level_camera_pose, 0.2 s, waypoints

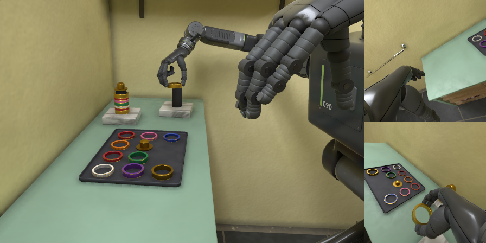R -25 242 1037, 9 94 -31, -92 -4 -39, 51, tips 15 13 125, 24 80 125, 6 79 125, -10 41 59, -22 41 54. L 128 86 297, 0 100 0, 99 0 14, 96, tips 15 12 123, 21 -106 124, 4 -106 125, -13 -107 122, -28 -104 102. Base. Camera 1179, 1 36 93, 100 -2 0
R494561509509594469408496461051t500500500i500500500m500500500r500500500l500500500 L532522324500600500599500514096t500500500i500500500m500500500r500500500l500500500 B500500500

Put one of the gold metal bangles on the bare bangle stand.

R495559524509594468407497463037t500506500i499497499m500497499 B500501500
